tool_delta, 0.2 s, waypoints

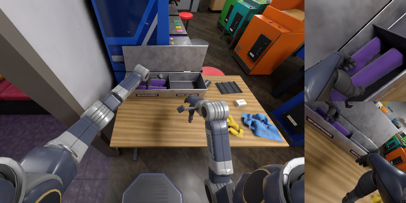R 194 526 347, 0 100 8, 0 -8 100, 96, tips 15 -13 123, 21 106 124, 4 106 125, -13 107 121, -28 105 102. L -29 593 608, 0 100 2, -12 2 -99, 60, tips 14 -9 125, 21 -84 125, 4 -84 125, -12 -85 121, -27 -87 109. Base. Head 0 52. Camera 659, 0 79 61, 100 0 0

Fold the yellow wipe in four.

R500500500t500500500i500500501m500500501r500501500l500500500 L500500475500500500499t500500500i500500500m500499500r500500500 B500500500
